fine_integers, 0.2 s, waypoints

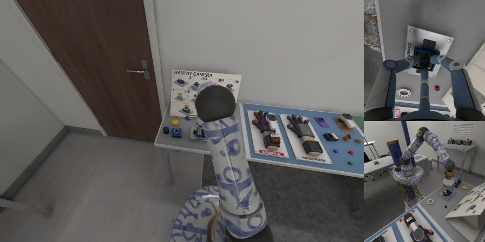R 543 126 45, 0 0 -100, 96 -29 0, 30, tips 0 -23 147, 20 11 147, -20 12 147. Base. Camera 17 163 726, 65 10 -76, 15 -99 0
54286,12617,4515,-25253,-18639,-37,3034,0,-2347,14705,1975,1134,14674,-1993,1201,14693,0,0,0

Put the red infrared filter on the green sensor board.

54441,12349,5588,-25253,-18640,-38,3055,0,-2332,14702,1969,1137,14674,-1971,1215,14691,9,8,0
